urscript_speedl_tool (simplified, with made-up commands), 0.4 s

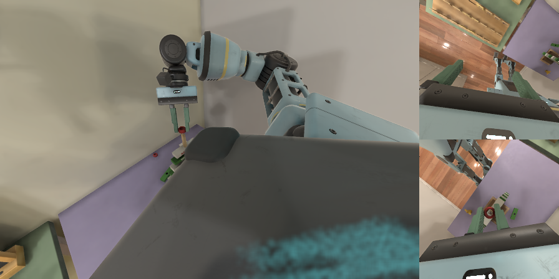R -87 284 337, 6 87 -50, -99 0 -11, 24. L -419 14 -252, 0 100 0, 46 0 89, 110. Base. Head -63 45. Camera 623, 0 71 71, 100 0 0

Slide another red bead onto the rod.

right: speedl(in_tool([-0.011, -0.001, 0.021, 0.00, 0.00, 0.00]), a=5)
right: rq_move(227)
left: speedl(in_tool([0.000, 0.000, 0.000, 0.00, 0.00, 0.00]), a=5)
left: rq_move(0)
set_base([0.000, 0.000, 0.000])
set_head([0.00, 0.00])
